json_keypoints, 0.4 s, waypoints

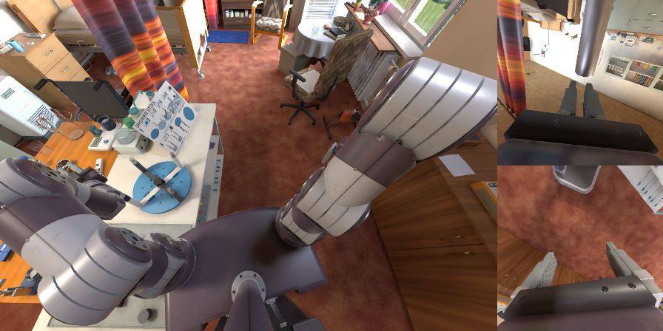R 203 -419 396, -1 0 -100, 85 53 -1, 94. L 424 483 446, 77 64 0, -64 77 0, 17. Base. Camera 5 -18 929, 48 -14 -87, -27 -96 0
{"right": {"points": [204.6, -418.7, 515.6, 155.2, -448.9, 396.1, 251.7, -388.2, 395.2]}, "left": {"points": [331.8, 405.6, 445.8, 411.9, 496.8, 446.1, 435.6, 468.6, 446.1]}, "base": [0.0, 0.0, 0.000]}

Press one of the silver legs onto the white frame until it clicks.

{"right": {"points": [204.5, -419.1, 515.3, 155.0, -449.1, 395.7, 251.5, -388.4, 394.9]}, "left": {"points": [332.2, 405.5, 435.7, 417.4, 490.7, 435.6, 430.3, 475.4, 435.7]}, "base": [-0.2, 0.2, 0.000]}
